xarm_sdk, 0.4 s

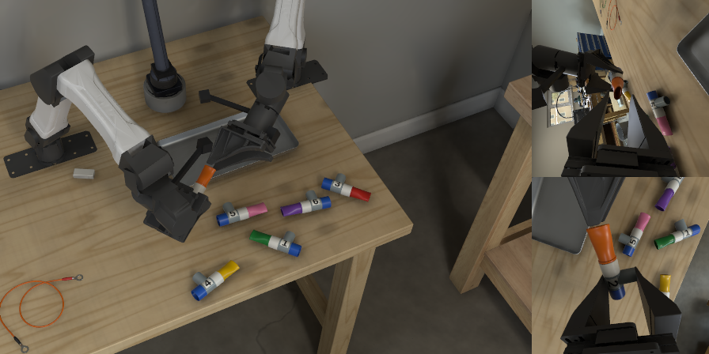R 388 -75 905, -13 42 -90, 84 52 12, 46. L 333 -14 934, 50 -75 -43, -17 41 -90, 35. Camera 1245 -395 2139, -54 30 -78, 44 90 4
right.set_servo_cartesian([388.1, -75.4, 905.2, 172.1, -24.9, 125.1])
right.set_gripper_position(516)
left.set_servo_cartesian([333.5, -14.3, 933.7, -115.9, 4.5, -148.1])
left.set_gripper_position(400)

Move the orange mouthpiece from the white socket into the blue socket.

right.set_gripper_position(463)
left.set_servo_cartesian([338.9, -29.0, 928.9, -115.1, 3.1, -148.0])
